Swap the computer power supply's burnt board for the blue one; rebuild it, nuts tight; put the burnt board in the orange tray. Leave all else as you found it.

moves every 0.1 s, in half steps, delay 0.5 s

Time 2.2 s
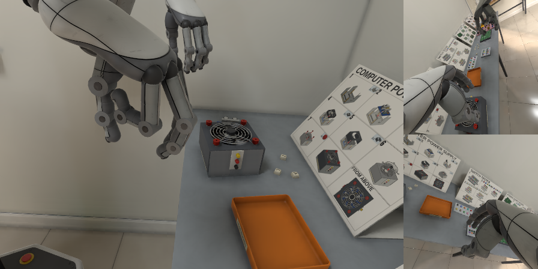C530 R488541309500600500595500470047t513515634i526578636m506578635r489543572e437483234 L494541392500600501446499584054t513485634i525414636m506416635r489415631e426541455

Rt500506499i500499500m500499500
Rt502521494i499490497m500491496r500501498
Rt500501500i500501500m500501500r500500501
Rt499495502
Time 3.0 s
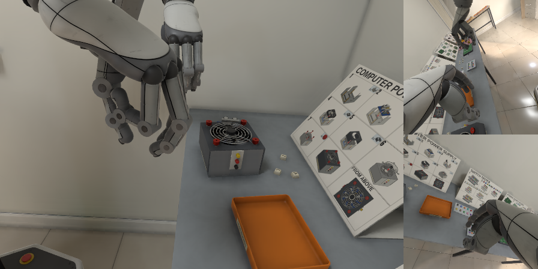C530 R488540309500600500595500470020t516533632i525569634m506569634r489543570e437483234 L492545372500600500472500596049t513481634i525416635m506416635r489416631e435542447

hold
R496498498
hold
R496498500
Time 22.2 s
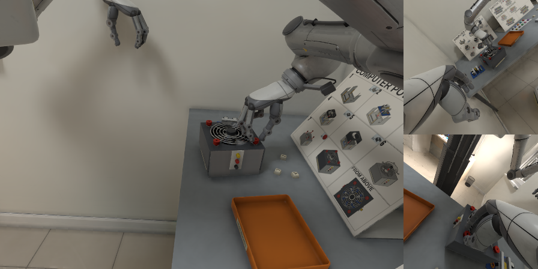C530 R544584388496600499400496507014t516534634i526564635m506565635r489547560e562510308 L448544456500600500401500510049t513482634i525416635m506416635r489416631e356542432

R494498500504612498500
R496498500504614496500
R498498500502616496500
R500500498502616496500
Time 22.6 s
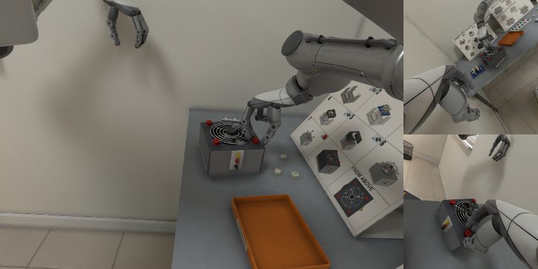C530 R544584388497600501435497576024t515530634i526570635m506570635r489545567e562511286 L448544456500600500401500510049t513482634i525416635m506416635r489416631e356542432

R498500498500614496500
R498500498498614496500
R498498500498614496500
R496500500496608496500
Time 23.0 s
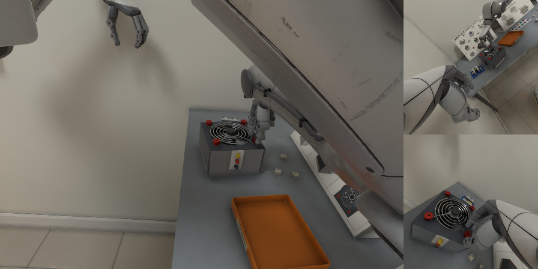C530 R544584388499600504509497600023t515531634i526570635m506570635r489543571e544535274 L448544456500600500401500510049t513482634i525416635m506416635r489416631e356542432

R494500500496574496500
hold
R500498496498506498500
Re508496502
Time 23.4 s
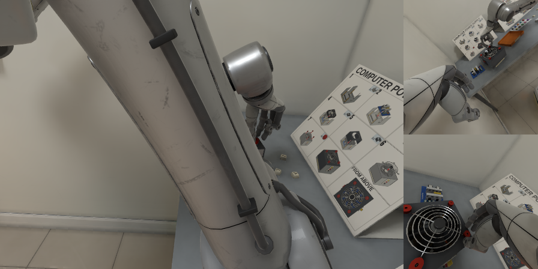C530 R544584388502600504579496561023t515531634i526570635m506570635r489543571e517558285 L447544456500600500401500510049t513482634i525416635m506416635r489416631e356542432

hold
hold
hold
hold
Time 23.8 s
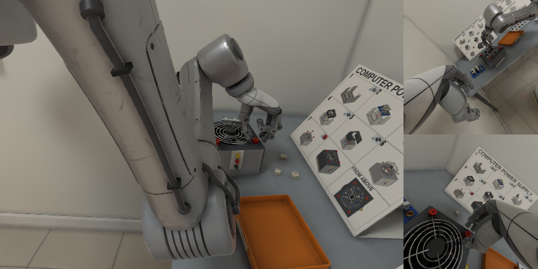C530 R544584389504600501599495513023t515531634i526570635m506570635r489543571e503564302 L447545457500600500401500510049t513482634i525416635m506416635r489416631e356542432

R500502498500498500500t500503500i500497500m500498500
R500504498500496500500t501505500i500495500m500496500
R500504496500494500500
R500500496500494500500t501504500i499495500m500496500
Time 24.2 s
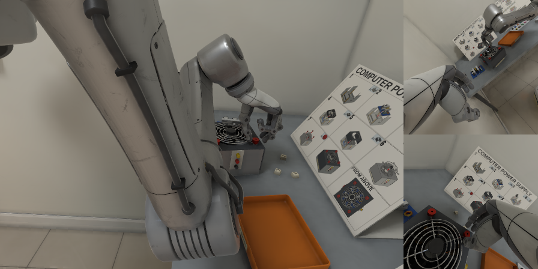C530 R544584388505600501599495513023t515531634i526570635m506570635r489543571e504563302 L447544456500600500401500510049t513482634i525416635m506416635r489416631e356542432

R500498496500492500500t500499500i499495500m500496501
R500498498500484500500m501496501
R502500498500464500500t500501500i500499500m500501500
R500500496502442500500t501507499i500498499m500500499r500500499e551482438
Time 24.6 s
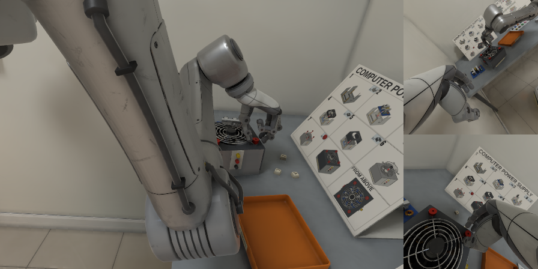C530 R544584388505600501599495514019t516533634i526568635m506568635r489543571e504563302 L447544456500600500401500510049t513482634i525416635m506416635r489416631e356542432

R500498496502418500500t501509498i500497499m500499498r500500497
R502498496502402502500t501510498i499497499m500497499
R502498496502396502500t501509497i499496498r500500497e610424412
R502498496502394502500t501510497m500497499r500500497
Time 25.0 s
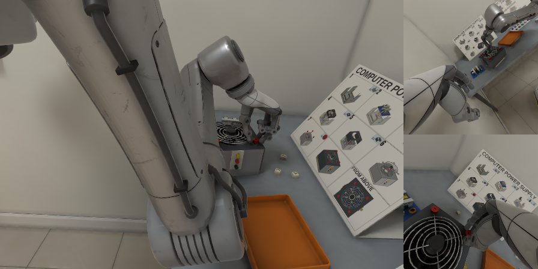C530 R544584388505600501598495521013t516534634i525563636m507563636r489543571e505563299 L447544456500600500401500510049t513482634i525416635m506416635r489416631e356542432

R504498498502392502500t501511496i499496498m500496498r500500497
R502496498502392502500t501510497r500500497
R502496498502394502500t501511497r500501497
R504498498500396504500t500511497r500501497e608362542
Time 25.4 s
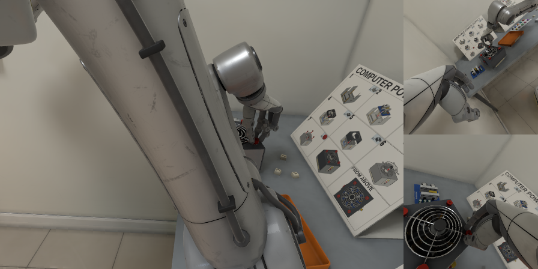C530 R544585388504600502573496569011t516536634i526562635m507564635r489543569e519557284 L447544456500600500401500510049t513482634i525416635m506416635r489416631e356542432

R504498498500396504500t500511497r500501497
R504496500500396504500t500510497r500501498e553426586
R502494500500394502500t500510497
R500494502500392504500t500509497r500502499
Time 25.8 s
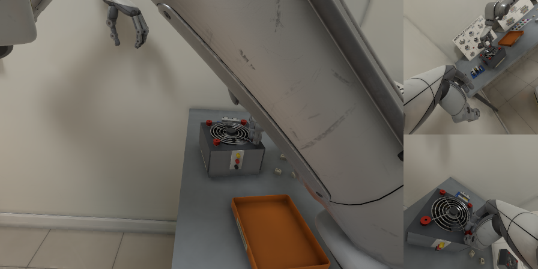C530 R543585388502600503504497600010t516536634i525561634m507563634r489543565e544534274 L448544456500600500401500510049t513482634i525416635m506416635r489416631e356542432

R498496502500392504500t500509497
R498496502498392502500t500509497
R496496502498392500500t500509497
R496496502498392500500t500509497
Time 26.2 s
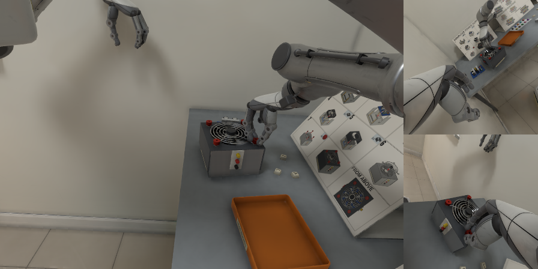C530 R544585388499600503435497576010t516538634i525563635m507564634r489544562e562512285 L447544456500600500401500510049t513482634i525416635m506416635r489416631e356542432

R496496502498392498500t500509497e477488611
R496496500498396498500t500510497
R496496500496410498500t500510497e483476581
R496496500496432498500t500511497i500496499e489470564
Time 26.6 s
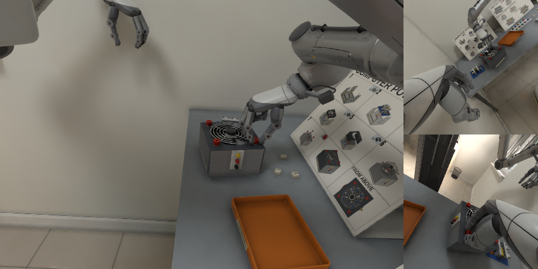C530 R544585388495600502401495510010t516537634i525562635m507564635r489546561e563510306 L448544456500600500401500510049t513482634i525416635m506416635r489416631e356542432

R498496500498460498500t499510497
Rt499510497
Rt499510497
R498496498t499510497
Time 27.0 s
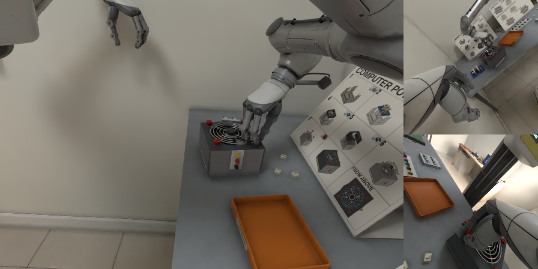C530 R544585388496600499421496439010t516537634i525562635m507563634r489546561e559508326 L448544456500600500401500510049t513482634i525416635m506416635r489416631e356542432

R498496498500502500500t499507498i499497499m500497499
R498494498500516500500t500503500i500499500m500499500
R498490498500534500500t500499500i500501500m500501500
R498492498500564500500
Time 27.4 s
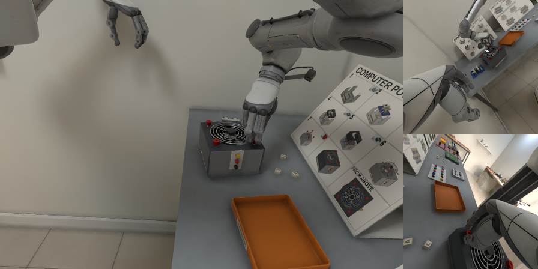C530 R544585388497600496445495417010t516537634i526562635m507563634r489546561e558504333 L447544456500600500401500510049t513482634i525416635m506416635r489416631e356542432

R498496498500590500500i500501500e518504443
R500500494502604500500t500499500i500501500m500502500
R502498496502608500500t500497500i500504500m500504500
R502498494502608502500t499496500e518504397
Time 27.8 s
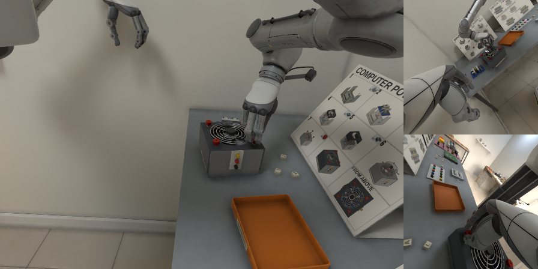C530 R544585388497600496441495419011t516536634i526562635m507564635r489546561e558504333 L447544456500600500401500510049t513482634i525416635m506416635r489416631e356542432

R500498496502608502500
R500500496502608500500i500504500m500502500r500498505
R500500496504606500500r500499506
R500500496504604500500r500499506
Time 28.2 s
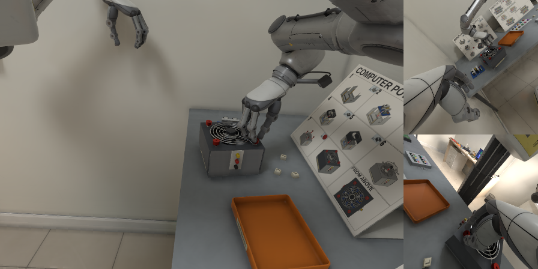C530 R544584388497600498407496464013t516535634i526563635m507565635r489546561e562505321 L447544456500600500401500510049t513482634i525416635m506416635r489416631e356542432

R496500496504600500500r500499506e484524411
R494498498504596500500m500501501e459568416
R492498500504596498500r500499503
R494498500504600498500
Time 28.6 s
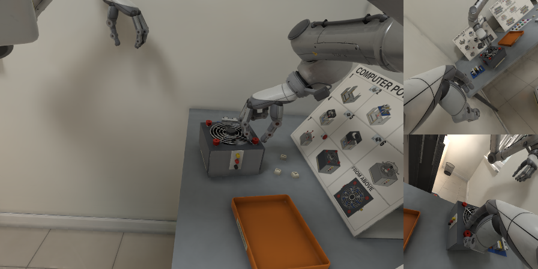C530 R544584388497600500408497540020t515532634i526567635m507568635r489546561e565505300 L448544456500600500401500510049t513482634i525416635m506416635r489416631e356542432

R496498500504604496500r500500501
R498498500504608496500
R498500500502610496500
R498500498500608496500
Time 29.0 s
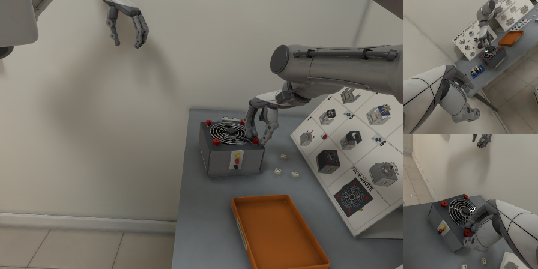C530 R544584388498600502458497591022t515531634i526570635m507570635r489544570e562510281 L448544456500600500401500510049t513482634i525416635m506416635r489416631e356542432

R498500498498608496500
R498500500498608496500
R496500500498608496500e407556616
R494500500496582498500
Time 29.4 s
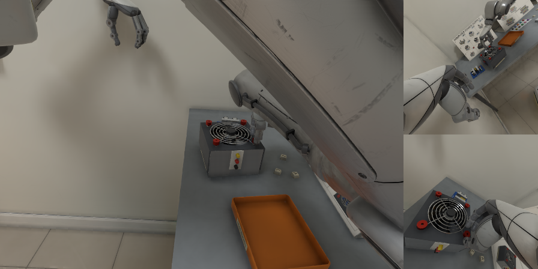C530 R544584388500600504529496596023t515531634i526570635m507570636r489544571e543536274 L448544456500600500401500510049t513482634i525416635m506416635r489416631e356542432

R496498500496540498500
hold
hold
Ri500501501m500499500
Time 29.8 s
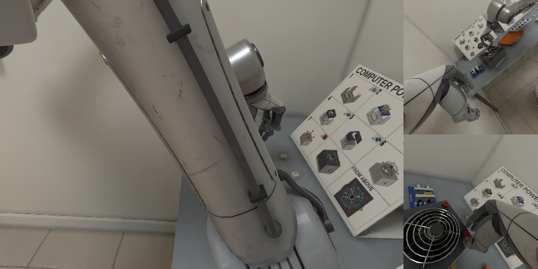C530 R544584388503600503592496539023t515531634i526570635m507570636r489544571e515559294 L448544456500600500401500510049t513482634i525416635m506416635r489416631e356542432

R500500498500498498500t500503501i500498501m500496500
R500504498500496498500t501504500i500496500m500495500
R500502496500494500500t501504500i500494500m500495500
R500500496500494500500t500501500i500494500m500494500
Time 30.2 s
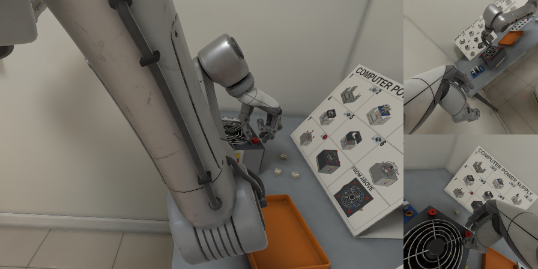C530 R544584388504600501599496513023t515531634i526570635m507570636r489544571e511561300 L447544456500600500401500510049t513482634i525416635m506416635r489416631e356542432

R500498496500492500500i500495500m500495500
R500500498500484500500t500504499i499499499m500499499
R500500498500464500500t501508498i499499499m500499498r500500498
R500500498500440500500t501507498r500500497e553472438
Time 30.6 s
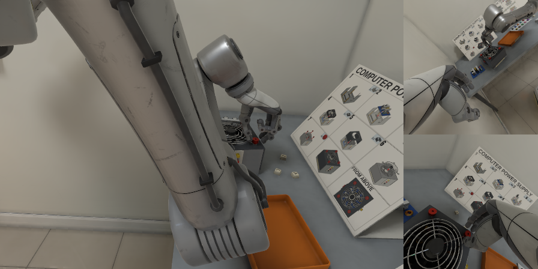C530 R544584388505600501599495514019t516533635i526568636m507567636r489544571e511561300 L447544456500600500401500510049t513482634i525416635m506416635r489416631e356542432

R502498496502416500500t500505499r500500497
R502498496502398502500t500505498r500500497
R502498496502388502500t500507498i500498499r500500497e612408414
R502498498502386502500t500508498m500498500r500500497
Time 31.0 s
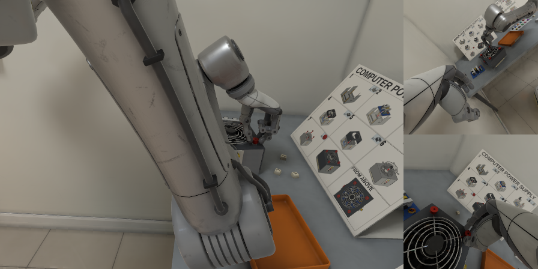C530 R544584388505600501598495521013t516534635i526562636m507562636r489544571e513560298 L447544456500600500401500510049t513482634i525416635m506416635r489416631e356542432

R502496498502388504500t500508498i499497499m500497499r500500497
R500496498502388504500t500510498i499497499r500501497
R502496498502394504500t500509497r500501497
R502498498502402504500t500510497i500497499m500496498r500501497
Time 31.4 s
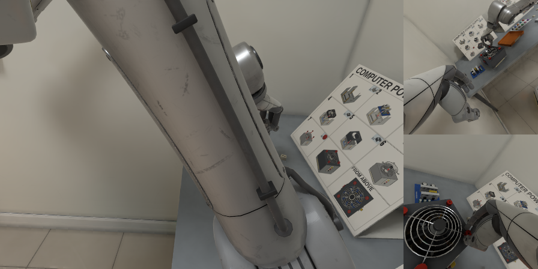C530 R544585388504600502572496570012t516535634i525563635m507563634r489544568e526552282 L447544456500600500401500510049t513482634i525416635m506416635r489416631e356542432

R504498498500408502500t500510497m500496499r500501498e567386575
R504496498500410502500t500510498r500501498
R502496500500406502500t500509498i499495499r500501499
R500496500498396504500t500508498m499495498r500501499
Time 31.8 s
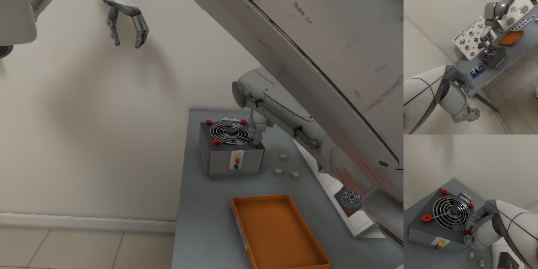C530 R543585388501600503498497600010t516536634i525562634m507563634r489544564e551526274 L448544456500600500401500510049t513482634i525416635m506416635r489416631e356542432

R498496502498388504500t499507498m499494498
R498496502498386502500t499507498
R498496502498386500500t499508498i499495498
R498498500498386500500t499508497
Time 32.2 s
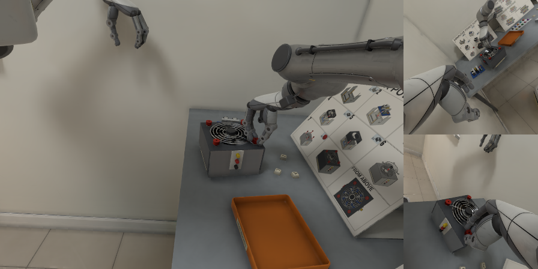C530 R544585388499600503436497577010t516538634i526563635m507563635r489546561e565503287 L447544456500600500401500510049t513482634i525416635m506416635r489416631e356542432

R496498500496386498500t499508497e471494615
R496496500496388498500t499509497
R498496500498394498500t499509497i499497499m500496498
R498496500498410498500t499510497e481478569
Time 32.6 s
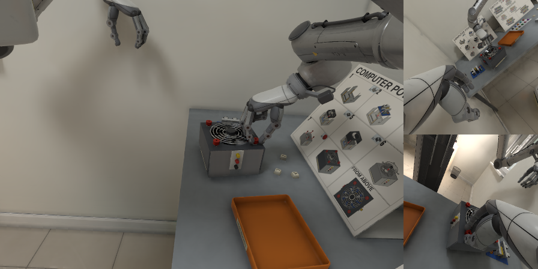C530 R544585388495600502401495511010t516537634i526563635m506563635r489547560e565504307 L448544456500600500401500510049t513482634i525416635m506416635r489416631e356542432

R498496500498434498500t499510497e488468554
R498496498498466498500t499510498
Rt499509497
R498498498t499509497
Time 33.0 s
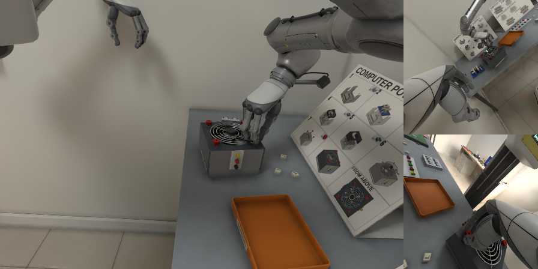C530 R544585388496600498424496436010t516536634i525562635m506562635r489547560e560504328 L448544456500600500401500510049t513482634i525416635m506416635r489416631e356542432

R498498498t499509498m501497499
R498496498500504500500t499505499i500498499m500498499
R498494498500518500500t500501500i500499500m500499500
R498492498500540500500t500499500i500501500m499500500
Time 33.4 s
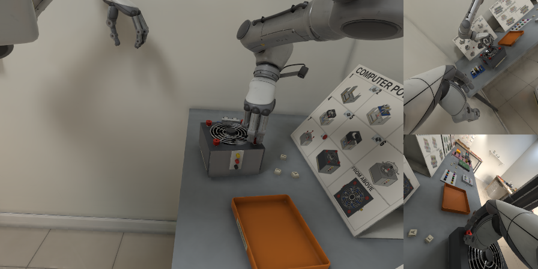C530 R544585388498600496462496408010t516536634i525562635m506562635r489547560e558499337 L447544456500600500401500510049t513482634i525416635m506416635r489416631e356542432

R498494496500572500500
R500496496500598500500t500499500i500501500m500501500e520506445
R502498496502610500500t500499500m500502500
R502498496502614502500t499497500i500504500m500505500e528502409
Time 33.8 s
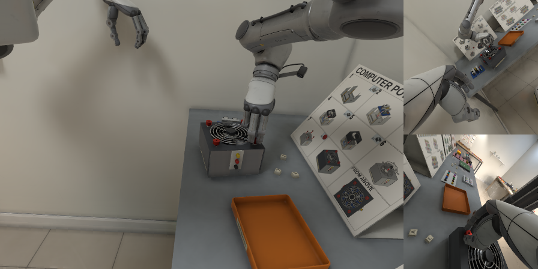C530 R544585388498600496461495408010t516536634i525562635m507563635r489547560e558500338 L447544456500600500401500510049t513482634i525416635m506416635r489416631e356542432

R502498494502614502500
R502498496502614502500i500505500m500505500r500498504e522494393
R500498496502614500500m501503500r500497507
R500498496504610500500r500498508
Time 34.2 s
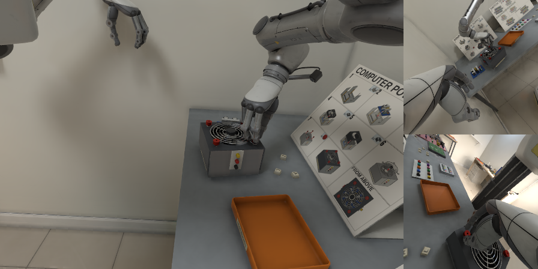C530 R544584388497600496424496435013t516534634i525563635m506563635r489547560e561500330 L447544456500600500401500510049t513482634i525416635m506416635r489416631e356542432

R498498496504598500500r500499506e508480412
R498500496504588500500i500501500r500500504
R496500498504584500500r500500503e487524425
R492498500504582500500r500500502e461586414
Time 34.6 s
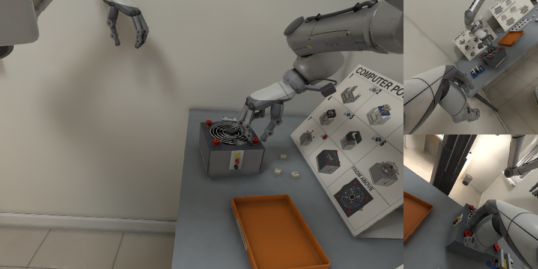C530 R544584388496600499401496511020t515532634i525567635m506568635r489546561e566500310 L448544456500600500401500510049t513482634i525416635m506416635r489416631e356542432

R492498498504584500500e439622415
R496498498504594498500e419642431
R496500498504604496500
R498500498502612496500
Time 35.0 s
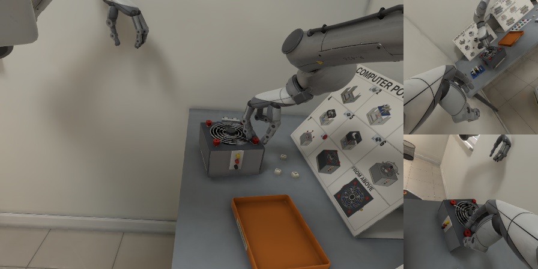C530 R545584388498600501433498574022t515531634i526569635m507570635r489544569e568496292 L447544456500600500401500510049t513482634i525416635m506416635r489416631e356542432

R500498500502614496500
R500498500502616496500
R498500500500614496500e392606586
R496500500498614496500
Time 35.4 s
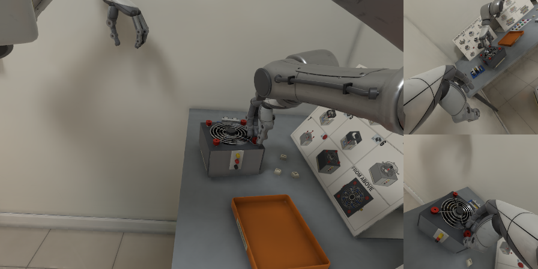C530 R544584388498600503488497599023t515531634i526570635m507570635r489544571e558516276 L448544456500600500401500510049t513482634i525416635m506416635r489416631e356542432

R496498500496610496500e409562618
R494498500496576496500
R496498500496534496500
hold
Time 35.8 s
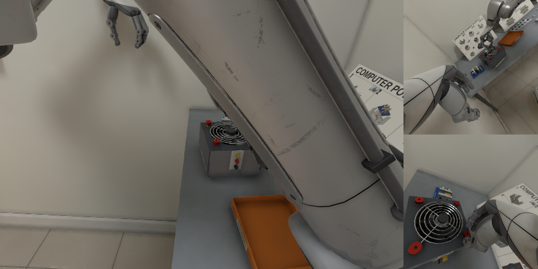C530 R544584388501600504564496577023t515531634i526570635m507570635r489544571e535545278 L448544456500600500401500510049t513482634i525416635m506416635r489416631e356542432

hold
R500502498500498500500t500502500m500499500
R500504498500496500500t501505500i500497500m500496500
R500502498500494500500t501506500i500496500m500495500
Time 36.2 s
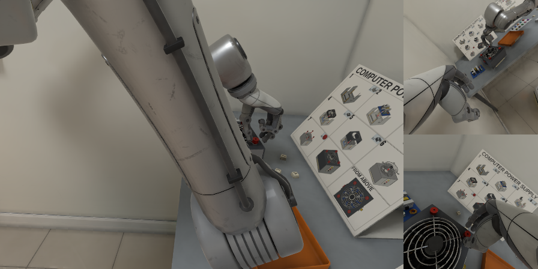C530 R544584388504600502599496516023t515531634i526570635m507570635r489544571e517558298 L447544456500600500401500510049t513482634i525416635m506416635r489416631e357542432

R500500498500494500500t501505500m500495500
R500500498500490500500t500500499i500496500m500495500
R502500496500484500500t500499499i500496500m500496500
R502498496500464500500i500496500m500499500
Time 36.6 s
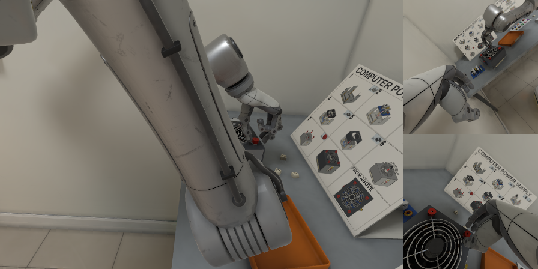C530 R544584388505600501599495513023t515532634i526570635m507570635r489544571e516558299 L447544456500600500401500510049t513482634i525416635m506416635r489416631e356542432

R500498498502442500500t500501500i500500501m500499500e552470440
R500498498502416500500t501506499i500500499m500498499r500500499
R500498496502396500500t501511498i499498499m500496498r500500497
R500498496502384502500t501512496i499496498m500495497e607398416
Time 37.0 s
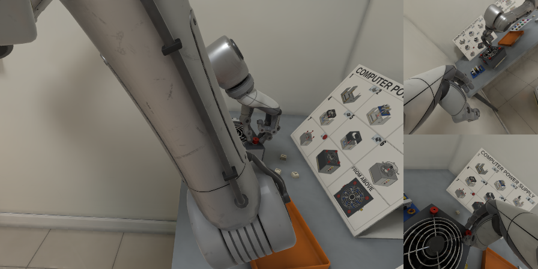C530 R544584388505600500598495518014t516535635i526566635m507564635r489544571e517558298 L447544456500600500401500510049t513482634i525416635m506416635r489416631e356542432

R502498498502384502500t501511497r500500497
R502496498502384504500t501511497i499496499m499494498r500500497
R500496498502386504500t500510497r500500497
R500496498502398504500t500511497r500500497
